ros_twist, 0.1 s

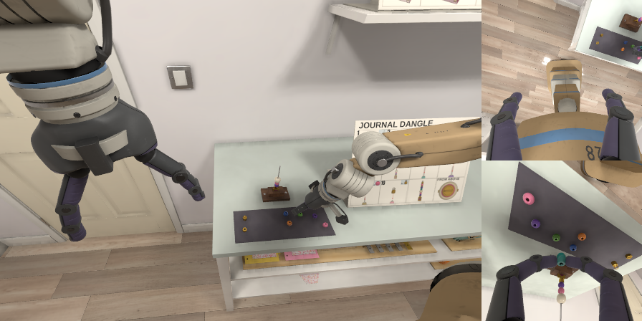R 362 -363 63, 37 6 -93, -16 99 0, 9, tips 0 -14 129, 0 12 130. L 283 23 384, 0 0 -100, 0 -100 0, 126, tips 0 75 146, 0 -74 147. Base. Camera 94 -36 609, 68 -29 -67, -40 -92 0

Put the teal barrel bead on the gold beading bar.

right_twist: {linear: {x: 0.150, y: 0.029, z: 0.147}, angular: {x: 0.01, y: -0.02, z: 0.26}}
right_gripper: {position: 0.000}
right_thumb: {thumb_x: 0.000, thumb_y: 0.000, thumb_z: 0.000}
right_index: {index_x: 0.000, index_y: 0.000, index_z: 0.000}
left_twist: {linear: {x: 0.003, y: 0.002, z: 0.000}, angular: {x: 0.00, y: 0.00, z: 0.00}}
left_gripper: {position: 0.126}
left_thumb: {thumb_x: 0.000, thumb_y: 0.000, thumb_z: 0.000}
left_index: {index_x: 0.000, index_y: 0.000, index_z: 0.000}
cmd_vel: {linear: {x: 0.000, y: 0.000}, angular: {z: 0.00}}
